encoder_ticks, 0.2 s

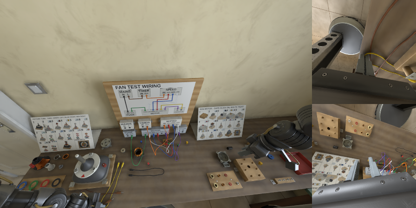R joints 68 89 -71 138 -77 -6 109, 325 -448 352, 17 11 -98, -48 88 1, 28. L joints 42 55 -122 107 -9 -26 26, 205 300 15, 0 -30 -95, 100 0 0, 2. Torso joints 921. Base. Camera 134 -6 864, 74 -6 -67, -7 -100 0
2822,3060,1236,3616,1171,1981,3289,28,2527,2671,656,3261,1947,1752,2343,2,921,0,0,2048

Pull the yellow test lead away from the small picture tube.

2822,3060,1236,3616,1171,1981,3289,28,2527,2671,656,3261,1947,1752,2342,0,921,0,0,2048
